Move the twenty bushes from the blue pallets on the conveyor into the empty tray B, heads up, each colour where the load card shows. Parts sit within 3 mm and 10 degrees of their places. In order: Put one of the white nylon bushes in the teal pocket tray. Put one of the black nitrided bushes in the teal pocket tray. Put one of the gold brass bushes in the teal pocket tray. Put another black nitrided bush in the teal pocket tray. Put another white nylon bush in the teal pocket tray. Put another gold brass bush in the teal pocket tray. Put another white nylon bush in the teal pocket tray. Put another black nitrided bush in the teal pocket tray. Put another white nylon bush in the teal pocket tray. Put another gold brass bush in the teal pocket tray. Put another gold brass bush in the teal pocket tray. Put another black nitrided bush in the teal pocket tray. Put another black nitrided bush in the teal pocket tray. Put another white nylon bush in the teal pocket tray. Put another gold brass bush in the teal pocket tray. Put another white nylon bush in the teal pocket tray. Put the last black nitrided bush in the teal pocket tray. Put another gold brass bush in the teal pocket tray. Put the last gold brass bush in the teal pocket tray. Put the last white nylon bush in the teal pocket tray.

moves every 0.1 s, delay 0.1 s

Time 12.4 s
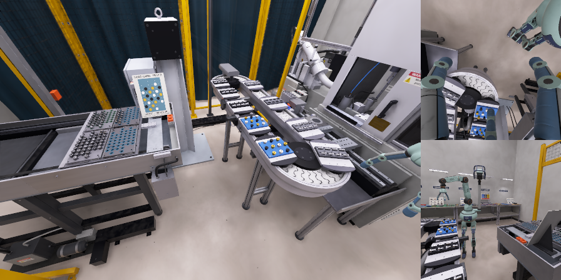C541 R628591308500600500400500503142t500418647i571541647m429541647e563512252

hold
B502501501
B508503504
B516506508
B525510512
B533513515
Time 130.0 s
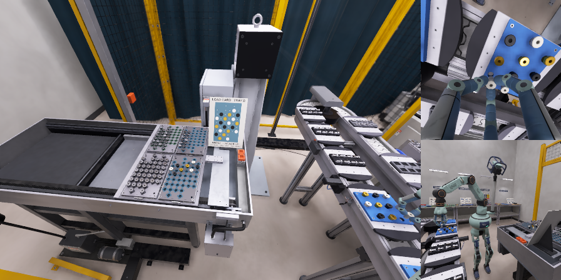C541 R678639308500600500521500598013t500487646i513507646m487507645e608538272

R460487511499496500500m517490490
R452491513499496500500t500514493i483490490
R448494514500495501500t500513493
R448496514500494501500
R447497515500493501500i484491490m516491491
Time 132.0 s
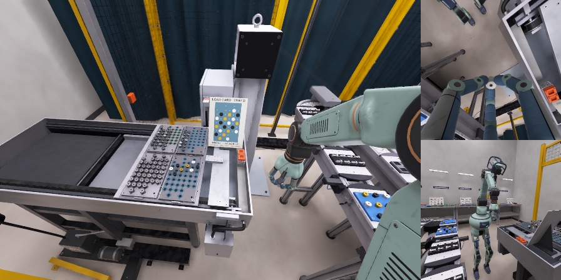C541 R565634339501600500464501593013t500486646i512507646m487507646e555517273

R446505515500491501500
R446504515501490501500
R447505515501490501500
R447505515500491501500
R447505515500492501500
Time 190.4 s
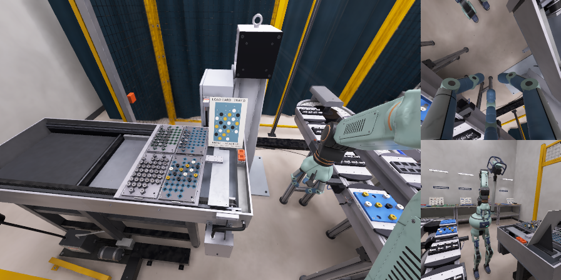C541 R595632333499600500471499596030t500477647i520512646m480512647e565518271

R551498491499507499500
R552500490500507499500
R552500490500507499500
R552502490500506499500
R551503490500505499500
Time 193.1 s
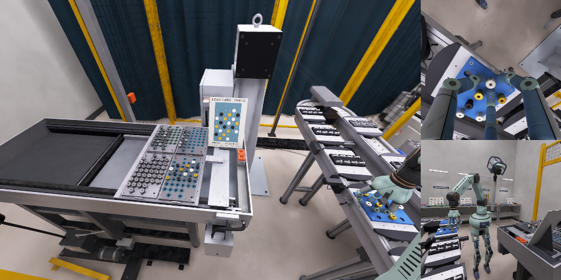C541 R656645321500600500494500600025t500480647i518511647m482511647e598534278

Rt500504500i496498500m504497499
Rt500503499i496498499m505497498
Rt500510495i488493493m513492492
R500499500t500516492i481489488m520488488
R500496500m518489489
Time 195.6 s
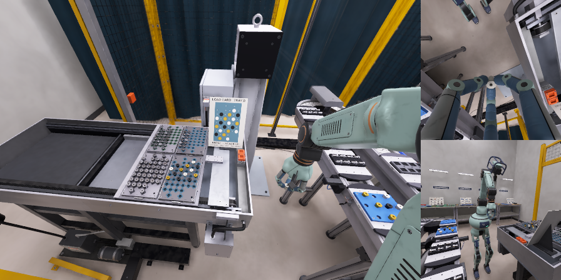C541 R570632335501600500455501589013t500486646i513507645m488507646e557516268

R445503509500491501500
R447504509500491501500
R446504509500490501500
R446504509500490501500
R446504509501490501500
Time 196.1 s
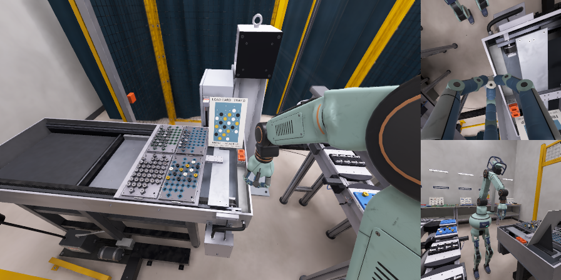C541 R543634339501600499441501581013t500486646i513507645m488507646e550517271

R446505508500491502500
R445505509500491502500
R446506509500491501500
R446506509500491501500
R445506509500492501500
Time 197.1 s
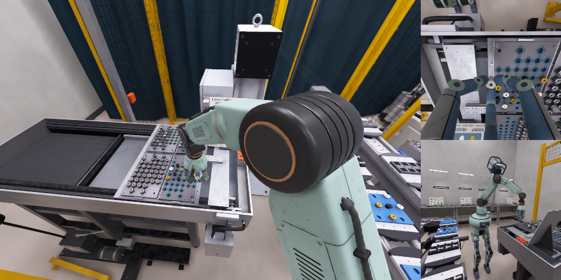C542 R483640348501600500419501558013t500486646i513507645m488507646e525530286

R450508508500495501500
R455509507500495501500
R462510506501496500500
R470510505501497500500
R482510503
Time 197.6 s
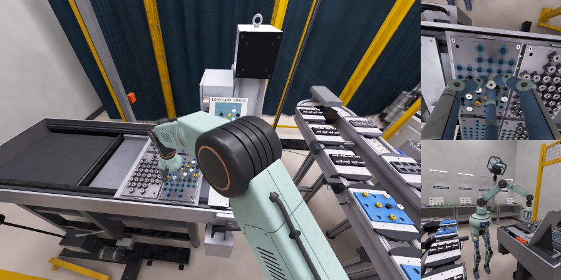C542 R459644352501600500414501551013t500486646i513507645m488507646e510543292

R491510501
R496507500500500501500
R499502500
Rm517489489
hold
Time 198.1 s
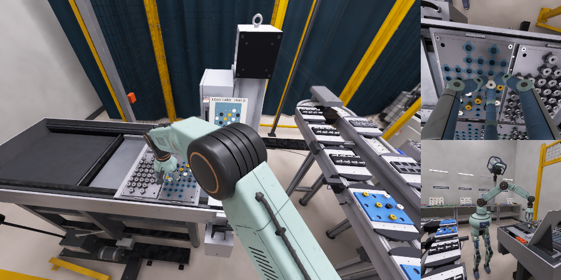C541 R455648353500600500413500550013t500486646i513507645m488507646e506548294

R500501501
R500506501
R501512501
R501513501
R500510500
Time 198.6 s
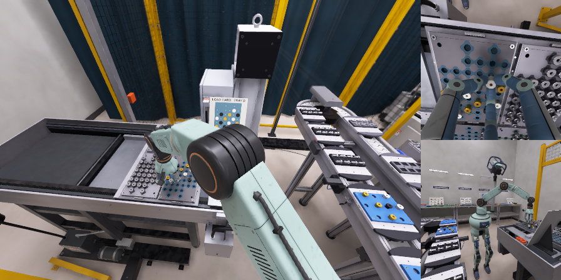C541 R455651353500600500413500550013t500486646i513507645m488507646e506549295

R500509500
R500507500
R500504500
hold
hold
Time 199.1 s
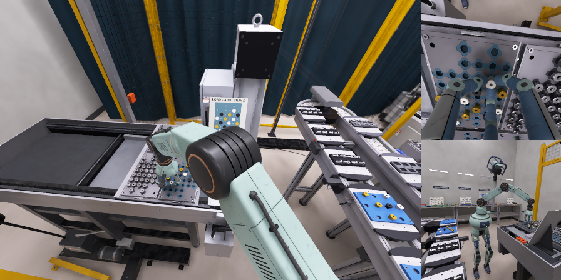C542 R455655353500600500413500550013t500486646i513507645m488507646e505551296

hold
R500502500t500507497i491495496m509494496
R500504500t500501500i499500500m501500500
Rt500498500i502501500m498501500
Rt500496499i503502499m497502499
R500497500t500494500i505503500m494503500
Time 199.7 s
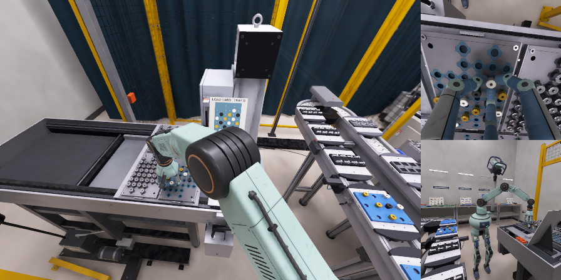C542 R455656353500600500413500550017t500484646i515509646m486508646e505551296

R500492500t500494500i506503500m494503500
R501486500i503502501
R504483499
R515483497500501500500
R527485495500503500500
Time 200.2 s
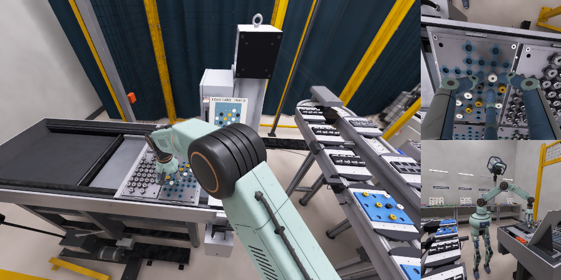C542 R457649353500600500413500550030t500477646i520512646m480511646e506548294

R538487493500504500500
R545490491500504500500
R551491490500505500500
R552492489499506499500
R554493489499508499500
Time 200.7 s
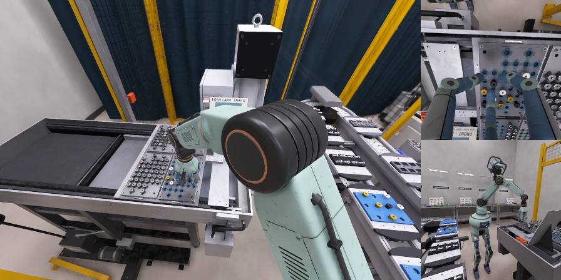C541 R480643348499600500418499557030t500477646i520512646m480511646e520534289

R554493490500508499500
R554493490500508499500
R553494489499508499500
R553494489499509500500
R554494490500509500500
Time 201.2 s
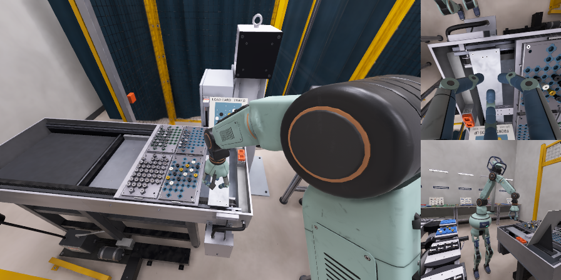C541 R510640342499600500428500569030t500477646i520512646m480511646e535524281

R554495490500509499500
R553495489499510499500
R554494489499510499500
R554494490500510499500
R554495490500510499500
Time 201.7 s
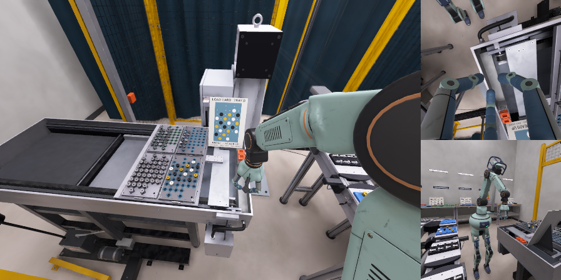C541 R542637335499600500443499582030t500477646i520512646m480511646e549516270

R554495490499510499500
R554495490499511499500
R554495490500511499500
R555496490500511499500
R555496490500510498500
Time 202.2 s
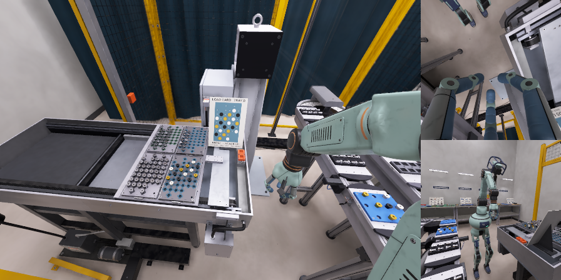C542 R569634330499600500459499591030t500477646i520512646m480511646e556515266

R555496490499510498500
R554496490499510499500
R555497490500510499500
R555497490500510499500
R556498489499510499500
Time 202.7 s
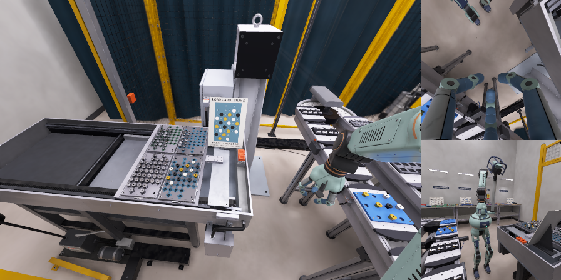C542 R598632323499600500477499597030t500477646i520511646m480511646e564515265

R556498490499510499500
R555499490500509499500
R555500490500508499500
R554501490500508499500
R555502490500508499500
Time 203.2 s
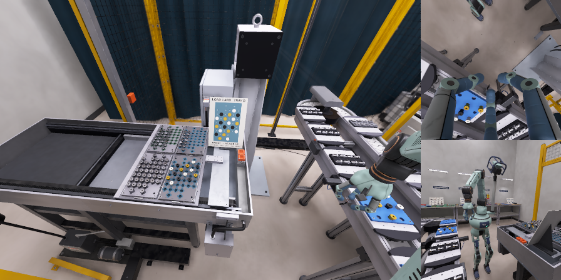C541 R631631317499600500496500600030t500477646i520512646m480511646e579520268

R555503490500507499500
R555504489499507499500
R550505490499506499500
R546507491500505499500
R538509493500504499500
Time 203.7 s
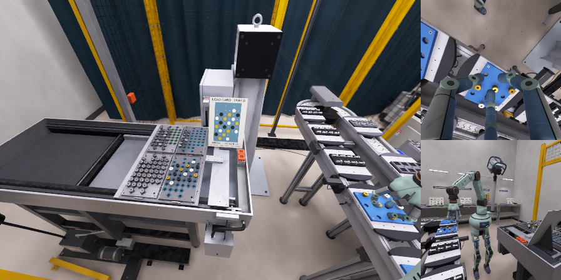C542 R657633311499600500507500600030t500477646i520512646m480511646e592527271

R530509495
R519510497500501499500
R509510498
R503506499
hold
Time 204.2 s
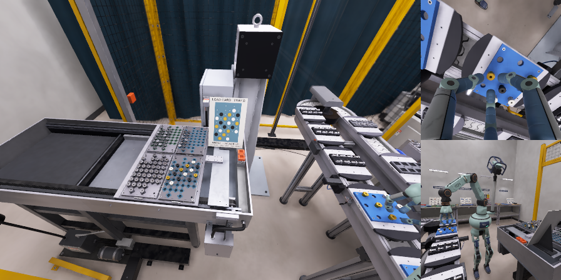C542 R668638309499600500510500599030t500477646i520512646m480511646e602533272

hold
hold
R500509500
R501517500
R501517500
R500511500
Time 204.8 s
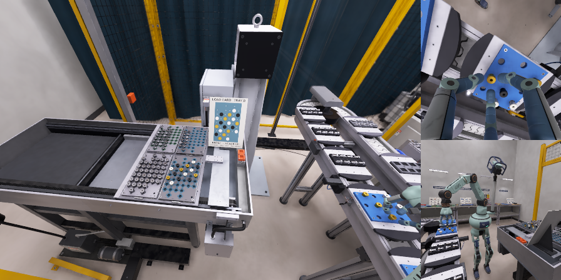C541 R669642309500600500510500599030t500477646i520512646m480511646e604535273

R499506500
hold
hold
hold
Rt500504500i496498500m503498500
hold
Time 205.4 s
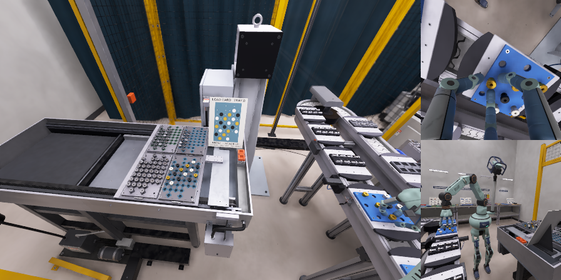C541 R669645309500600500510500600028t500478646i519511646m481511646e605536273

Ri496498500m503498500
Rt500504500i496497500m504498500
Ri496498500
Rt500504500m504498500
Rt500504498i493496496m506497497
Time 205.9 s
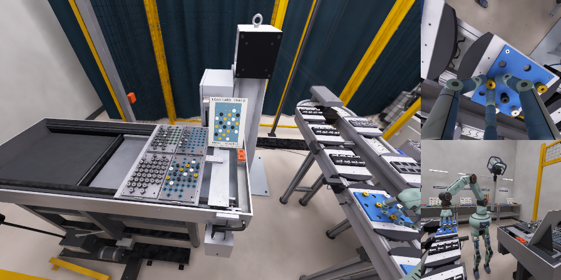C541 R669645309500600500510500600018t500483646i514508647m485509646e605536273

Rt500513493i481489488m518490489
Rt500521487i472484479m527484480
Rt500519488i475485481m525485481
R500498500t500519489i475486481m526485481
R501494500t500520489i474486481m527485480
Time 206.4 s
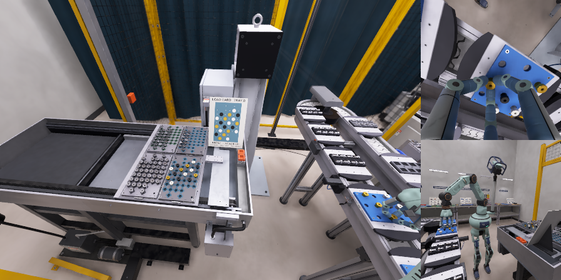C542 R669645309500600500510500600012t500486645i512506645m486507645e605536273

R501489500t500521488i472486479m529484478
R500484500
R494480501
R483480504500499500500t500520488
R470483506500498500500
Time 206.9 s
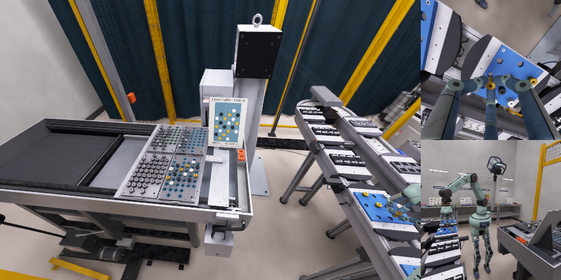C541 R667637309500600500510500600012t500486645i511506645m487508645e602533272

R459487508500497500500i473486480m527483479
R452491510500496500500
R448494511500495501500
R446496511500494501500
R446497511500493501500
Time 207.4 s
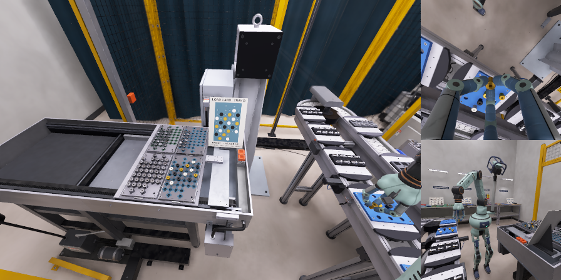C542 R642632314501600500502500600012t500486645i511506645m486507645e586523270

R446498511500493501500
R446499512500493501500
R445500512500492501500
R446500511500492501500
R446501511500492501500i473487480m528485478
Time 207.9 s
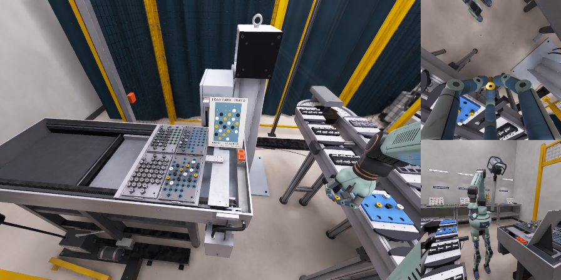C542 R612631321501600500488500599012t500486645i511506645m486507645e571517267

R447501511500491501500
R446502512500491501500
R445503512500491501500
R445503511500491501500
R445503511500491501500
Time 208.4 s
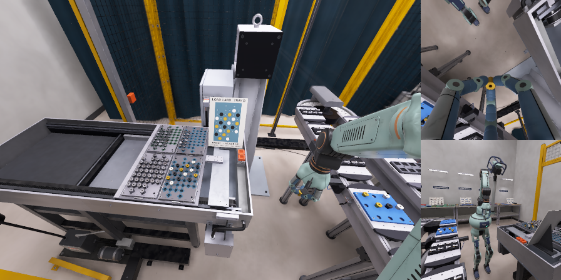C542 R583633327501600500472501596012t500486645i511506645m487508645e561514265

R445503512500491501500
R446504512500491501500
R446504512500491501500i473487480m528483478
R445504512500491501500
R446504512500491502500
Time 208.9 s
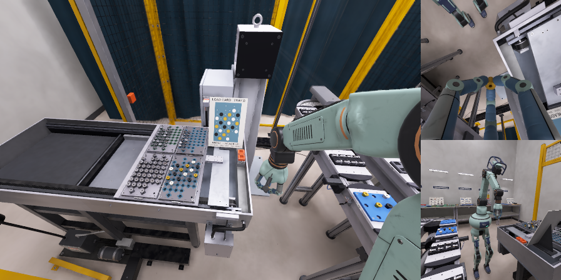C541 R553634333501600499456501590012t500486645i511507645m486508645e553515267

R446505512500491502500
R445505513501491501500
R445505513501491501500
R446505512500492501500
R445506512500492501500
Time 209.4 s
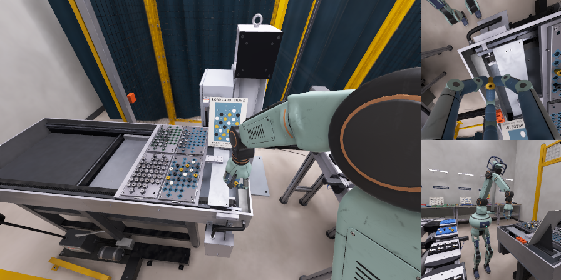C541 R523637340501600500442501581012t500486645i511507645m486507645e544519275

R445506512500492501500
R445506512500493501500
R446507512500494501500
R446508512500494501500
R447508512500494501500
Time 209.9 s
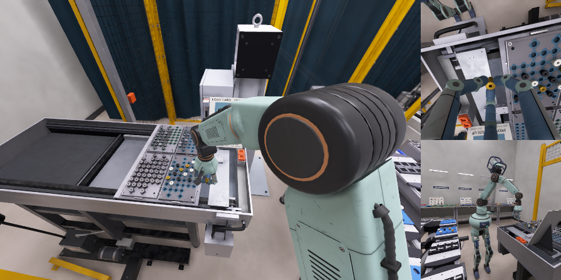C541 R491641347501600499431501572012t500486645i511507645m486507645e527529286

R451508511501495501500
R459509509501496501500
R467510507
R476511506500498501500
R486511503
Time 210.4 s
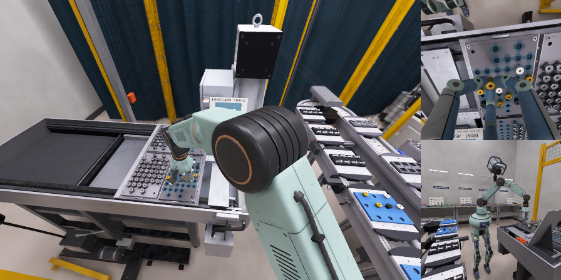C541 R471645351501600500426501568012t500486645i511507645m486507645e516538291

R494509501
hold
hold
hold
R500506500
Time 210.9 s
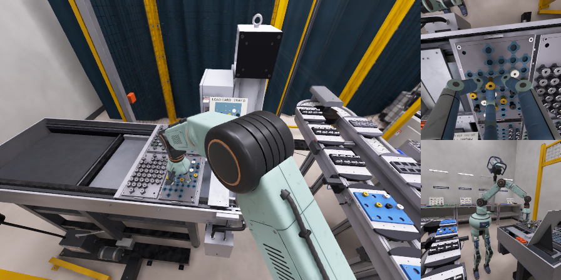C541 R468648352500600500426500567012t500486645i511507645m486507645e514541293

R499512499
R499514500
R500512500
R500509500
R500507500t499520488i474487481
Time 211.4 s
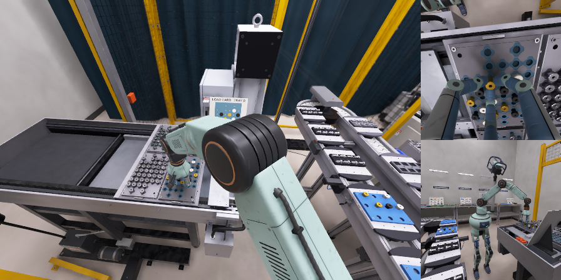C542 R468654351500600500426500567012t500486645i511507645m486507645e512543294

hold
hold
hold
R500502500t500511495i486493492m516491491
R500504500t500499500i499500500m501500500
R500503500t500498500i502501500m498501500
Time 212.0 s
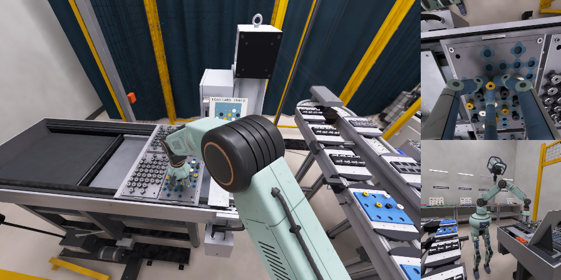C541 R468655352500600500426500567013t500486645i511507645m486507645e512544295

Rt500496500i503502500m497502500
R500497500i503502499
R500493500m498501500
R501487500t500498500i503502500
R503482499t500497500i504502501m498501500
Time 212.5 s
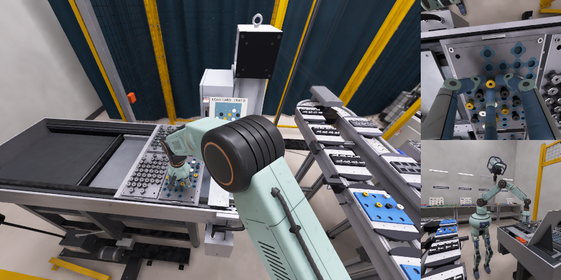C542 R468655351500600500426500567021t500481645i515509645m483510646e512544294

R514482498500501500500t500497501
R527485498500502500500i503501501m498501501
R539488497500503500500t500498501m499501501
R545490496500504500500
R550491495500505499500
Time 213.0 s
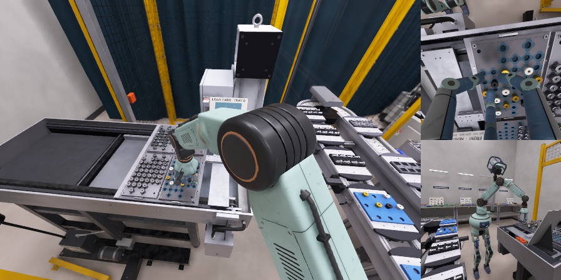C542 R479646350499600500428499569029t500478646i519511646m480511646e520536290

R552492495500505499500
R554493495499506499500
R553494495499506500500
R554494495500506500500
R553493495500507499500
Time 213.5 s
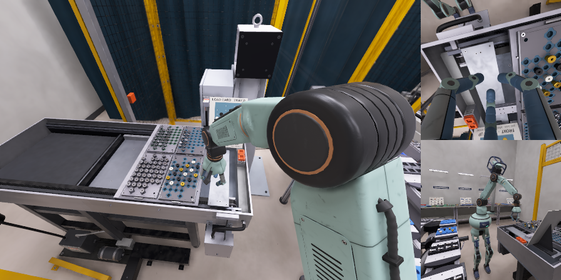C542 R510642347499600500436499577030t500477646i520511646m480511647e537525283

R553493495499507499500
R554494495499507499500
R555495495500508499500
R554494495500508499500
R554494495500508499500
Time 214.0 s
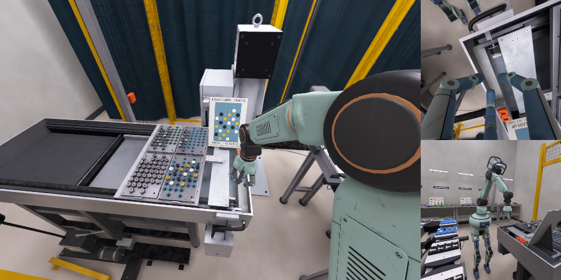C542 R540639344499600500447500585030t500477646i520511646m480511647e549520277

R553495495500508499500
R554495496500509499500
R553495496500509499500
R554495496499509499500
R555495495499509499500
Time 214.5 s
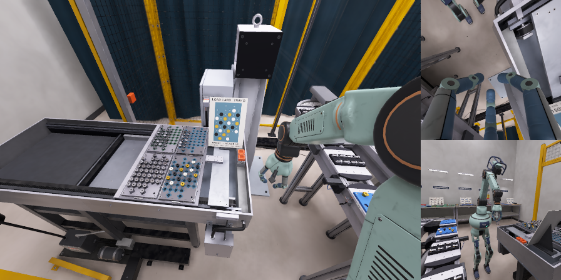C541 R566636341499600500460499592030t500477646i520511646m480511647e557518275

R553496495500508499500
R554496495500508499500
R554496496500508499500
R555496496500508499500
R554497495500508499500
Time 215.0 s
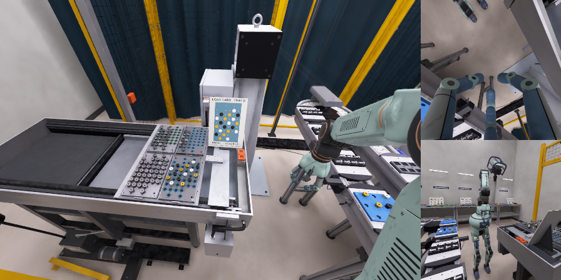C541 R596633338499600500475500597030t500477646i520511646m480511647e567520275

R554498495500509499500
R554498495500508499500
R554498495499508499500
R553499495499507499500
R554500495500507499500
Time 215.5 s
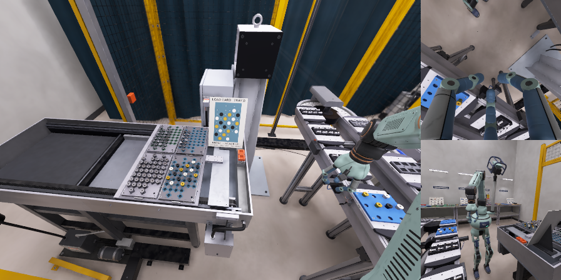C541 R626632335499600500491500600030t500477646i520511646m480511647e580525278

R554501495500507499500
R554502495500506499500
R553503495500506499500
R553504495500506499500
R550505496500504499500
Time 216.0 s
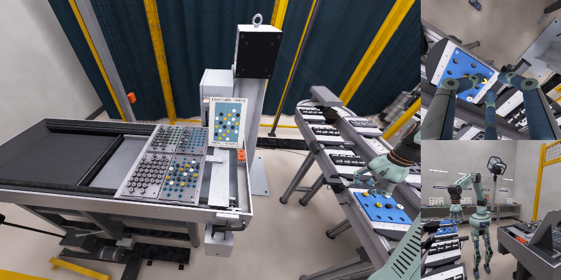C541 R656632332499600499503501600030t500477646i520511646m480511647e596535281

R545506496501503499500
R538508496501503499500
R529510497500503499500
R519511499
R510510500
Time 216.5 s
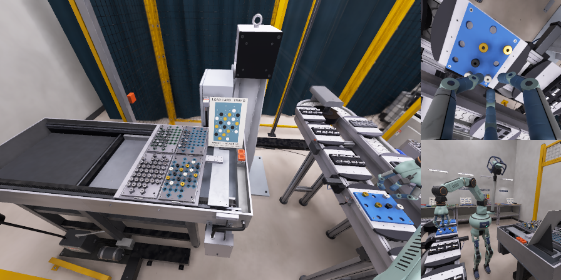C541 R678636330500600500510500600030t500477646i520511646m480511647e611548283

R503506500
hold
R500500500
hold
R500502500
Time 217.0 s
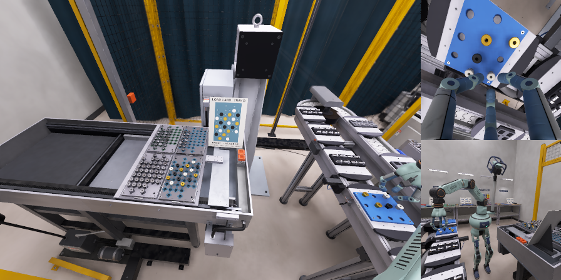C541 R681639330500600500510500599030t500477646i520511646m480511647e613551283

R500508500
R500515500
R500516500
R500512500
R499505500
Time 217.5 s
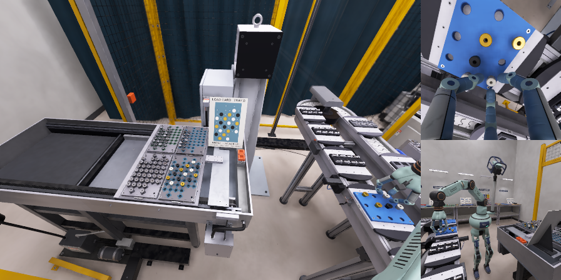C542 R681644330500600500510500599030t500477646i520511646m480511647e613553284

hold
hold
hold
Rt500504500i497498500m505498500
hold
Rt500505500i496498500m505497500
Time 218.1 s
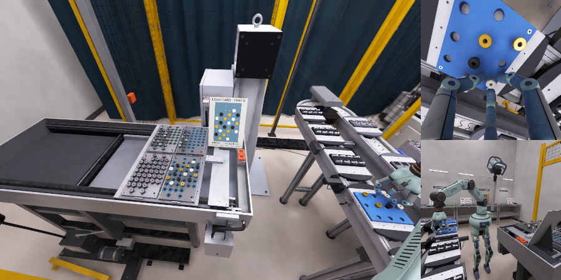C541 R681645330500600500510500599026t500479646i518510646m482510647e614553284

Rt500504500i496498500m504497499
Rt500504500i496498500
Rt500502499i498499499m503498498
Rt500510495i487492493m514492492
Rt500518490i477487485m524486484
